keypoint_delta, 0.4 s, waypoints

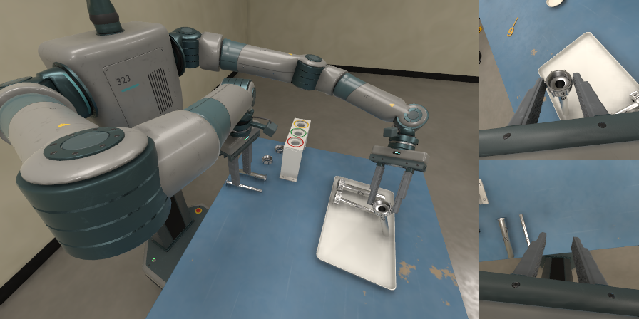R -15 473 445, 0 100 0, -60 0 -80, 47. L 393 534 369, -31 71 -63, -63 34 70, 51. Base. Camera 690, -3 68 74, 100 4 0

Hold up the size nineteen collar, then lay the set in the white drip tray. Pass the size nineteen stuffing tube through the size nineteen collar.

R500500500 L459497478542538570478548556 B500500500
